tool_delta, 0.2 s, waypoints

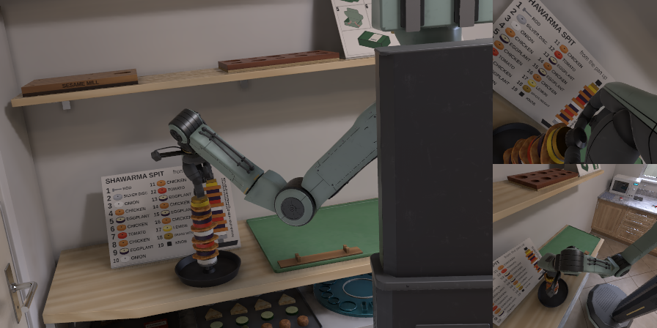R -176 489 1425, 16 99 2, -12 0 99, 13, tips 22 34 129, 24 77 131, 8 54 76, -13 51 68. Base. Camera 1617, -3 28 96, 100 9 0

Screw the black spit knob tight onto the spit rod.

R501501500498498491501t501499500i501500500m500499501r500499500 B500500500
